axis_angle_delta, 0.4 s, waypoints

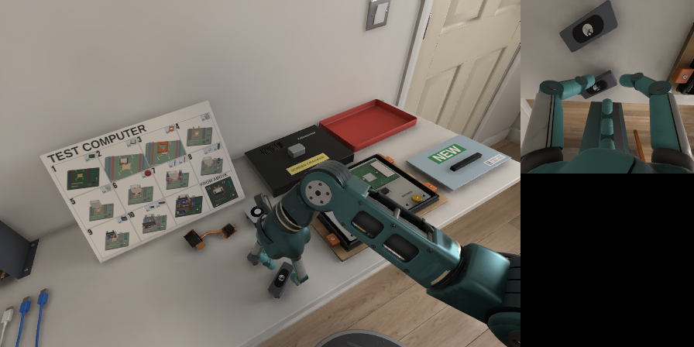R 127 292 54, -1 1 -100, 34 -94 -1, 44, tips 0 -31 152, 26 15 152, -26 15 152. Base. Camera -114 183 559, 65 36 -67, 37 -92 -13

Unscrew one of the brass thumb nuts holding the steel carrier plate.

position: 0.0 0.0 7.9; gripper: 4.4; thumb: 0.0 0.0 0.0; index: 0.0 0.0 0.0; middle: -0.1 0.0 0.0
base: 0.0 0.0 0.0
